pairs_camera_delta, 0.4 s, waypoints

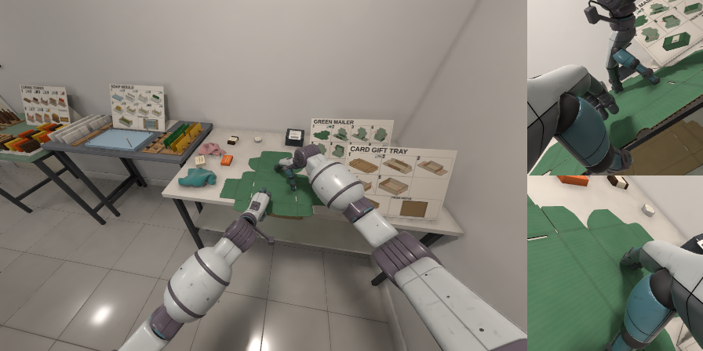R 114 22 936, 0 75 66, -38 -61 70, 119, tips 14 -18 149, 33 155 141, 8 161 147. L 6 140 795, 16 25 95, -21 95 -22, 63, tips 21 -16 153, 30 -99 155, 6 -100 154. Base. Head 4 42. Camera 1432, 0 -75 -67

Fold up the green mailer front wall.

R: position x=+2 y=+19 z=+12 rotation rx=+0.0 ry=-0.9 rz=+0.4 thumb thumb_x=+1 thumb_y=+1 thumb_z=+1 index index_x=+0 index_y=+0 index_z=-1 middle middle_x=+3 middle_y=-4 middle_z=+2 | L: position x=+2 y=-11 z=-1 rotation rx=-0.6 ry=+0.0 rz=+0.0 grip=-1 thumb thumb_x=+0 thumb_y=-1 thumb_z=+0 index index_x=+0 index_y=+0 index_z=+0 | base forward=+0 left=+0 turn_left=+0.0
